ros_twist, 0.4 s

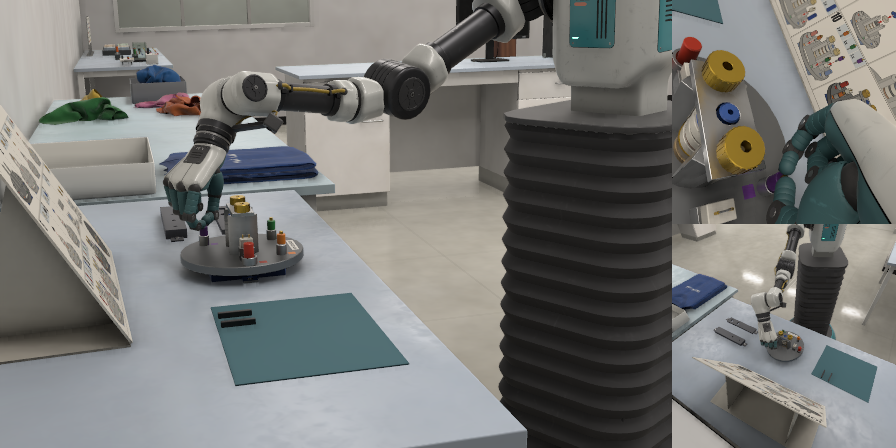R 688 -324 52, 2 -2 -100, 94 33 2, 0, tips 17 37 103, 20 54 105, 6 45 62, -10 42 56, -22 41 51. Base. Camera 1465 807 407, -67 -70 -25, -72 69 -2

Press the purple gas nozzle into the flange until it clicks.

twist: {linear: {x: 0.005, y: -0.001, z: 0.018}, angular: {x: 0.00, y: 0.00, z: 0.00}}
gripper: {position: 0.000}
thumb: {thumb_x: 0.000, thumb_y: 0.000, thumb_z: 0.000}
index: {index_x: 0.000, index_y: 0.000, index_z: 0.000}
middle: {middle_x: 0.000, middle_y: 0.000, middle_z: 0.000}
ring: {ring_x: 0.000, ring_y: 0.000, ring_z: 0.000}
little: {little_x: 0.000, little_y: 0.000, little_z: 0.000}
cmd_vel: {linear: {x: 0.000, y: 0.000}, angular: {z: 0.000}}
